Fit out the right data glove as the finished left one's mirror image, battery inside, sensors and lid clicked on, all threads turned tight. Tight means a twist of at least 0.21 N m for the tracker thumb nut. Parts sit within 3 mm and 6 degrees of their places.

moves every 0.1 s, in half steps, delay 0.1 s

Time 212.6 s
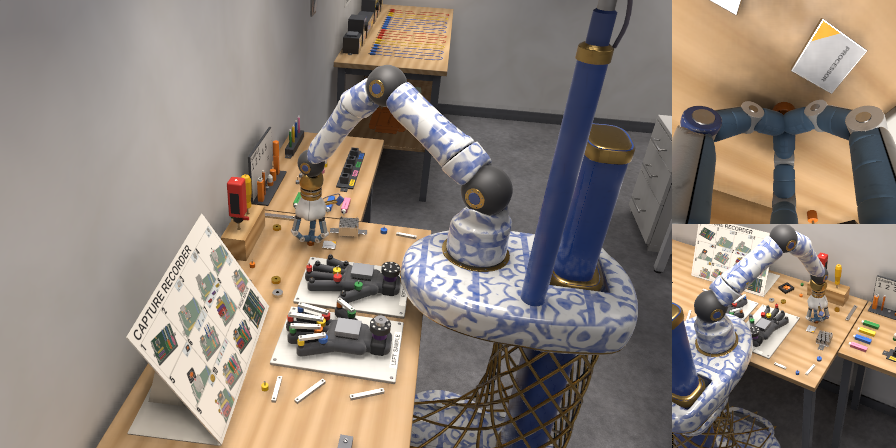C532 R487748622500600500490500400000t500493631i507503632m493504632e533622599

R509464480500502500500
R521450455
R530444433500504500500
R538446419e524432441
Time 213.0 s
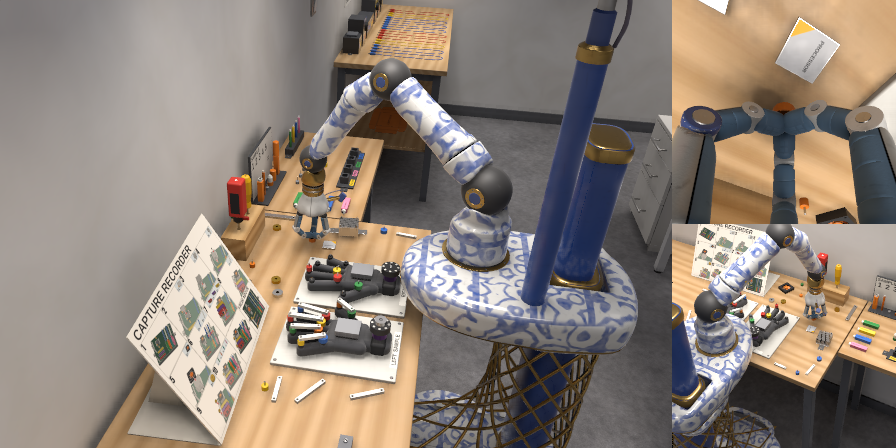C532 R489742618500600500489500401000t500493631i506503632m493504632e535616596

R542450411498506498500
R543462407498506498500
R545476403498506498500
R545490405
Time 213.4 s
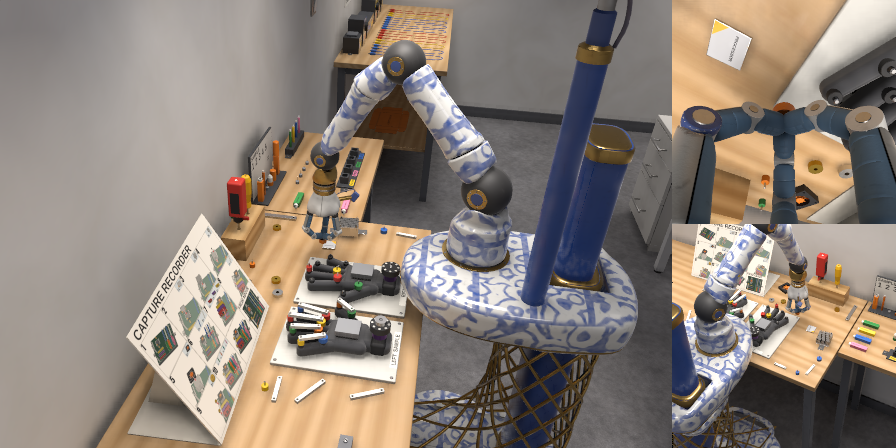C532 R498732600500600500486500401000t500493631i506503632m493504632e541602583

R542500411500504500500
R532504429500504500500
R523504451498504498500
R511502476
